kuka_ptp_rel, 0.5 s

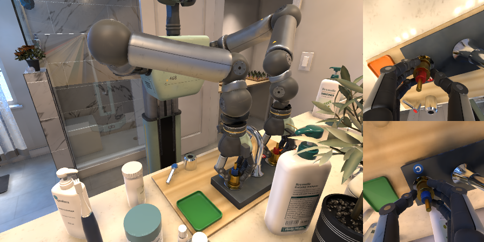R joints 106 25 -110 95 -71 13 82, 558 -97 81, 2 9 -100, 21 97 9, 30, tips 0 -21 144, 23 16 145, 0 27 147, -23 15 144. L joints 117 14 -127 95 -62 21 -130, 557 107 81, 3 8 -100, -46 -88 -8, 30, tips 0 21 145, 23 -15 145, 0 -26 147, -23 -15 145. Torso joints 756. Base. Camera 863 -468 467, -77 48 -41, 53 85 -1

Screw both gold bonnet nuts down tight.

R: PTP_REL {A1 0.96, A2 -0.59, A3 -0.86, A4 1.78, A5 0.15, A6 -2.16, A7 32.01}
R: GRIP(14.8)
R: SET_index({index_x 0.0, index_y -1.1, index_z 0.0})
L: PTP_REL {A1 2.25, A2 0.64, A3 -2.60, A4 3.02, A5 4.52, A6 -1.24, A7 -27.50}
L: GRIP(15.0)
L: SET_thumb({thumb_x 0.0, thumb_y -0.1, thumb_z 0.0})
L: SET_ring({ring_x 0.0, ring_y -0.9, ring_z 0.3})
SET_torso({t1 -0.9})
